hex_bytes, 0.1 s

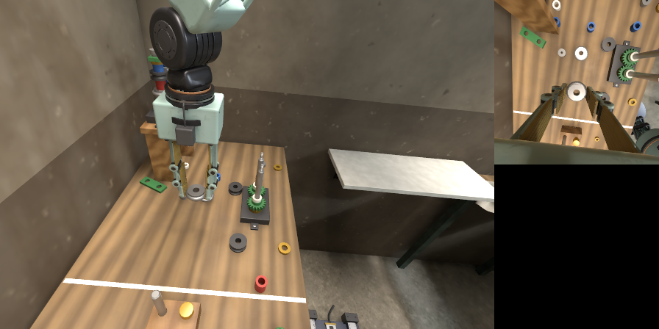R -98 410 410, -2 100 0, 100 2 -5, 52. Base. Camera 566, 5 62 78, 100 -8 0

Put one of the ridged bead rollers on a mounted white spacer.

85F8E7741800800800C6F800800800
